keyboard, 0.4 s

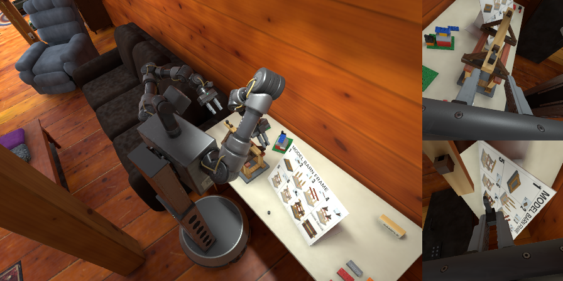R 83 1020 751, 33 82 -47, 83 -1 56, 13. L -158 1014 1032, 50 58 -64, -73 -12 -68, 41. Base. Camera 2105, -15 77 62, 98 19 0

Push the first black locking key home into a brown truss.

R> a27 f27 s6 x12 L> d23 f3 s24 i3 e7 l5
